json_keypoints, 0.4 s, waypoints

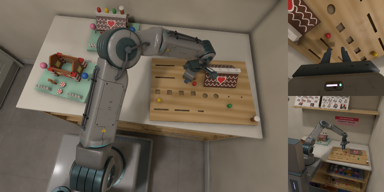R 527 -333 85, -1 -1 -100, -87 50 0, 33. Base. Camera 144 -149 797, 34 5 -94, 13 -99 0
{"arm": {"points": [528.3, -331.3, 205.0, 550.3, -346.1, 85.0, 504.3, -319.7, 85.0]}, "base": [0.0, 0.0, 0.000]}

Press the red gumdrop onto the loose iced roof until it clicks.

{"arm": {"points": [532.3, -383.7, 190.1, 554.8, -397.0, 70.0, 509.2, -369.9, 70.2]}}
